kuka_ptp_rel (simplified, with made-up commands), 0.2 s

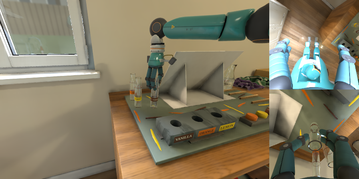R joints 40 78 -26 91 -98 93 103, 437 -475 127, -1 0 -100, -8 100 0, 26, tips 0 -22 145, 12 21 147, -12 21 147. L joints 122 32 -67 72 -69 107 -19, 440 -21 428, 1 0 -100, 0 -100 0, 126, tips 0 75 145, 12 -74 147, -12 -74 147. Torso joints 478. Base. Head -46 21. Camera 173 -67 291, 65 -67 -36, -72 -70 0

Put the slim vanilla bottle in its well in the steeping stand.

R: PTP_REL {A1 -0.95, A2 1.74, A3 1.00, A4 2.97, A5 0.62, A6 -0.09, A7 1.23}
R: GRIP(11.2)
L: PTP_REL {A1 -0.01, A2 0.05, A3 0.02, A4 0.11, A5 0.02, A6 -0.01, A7 0.06}
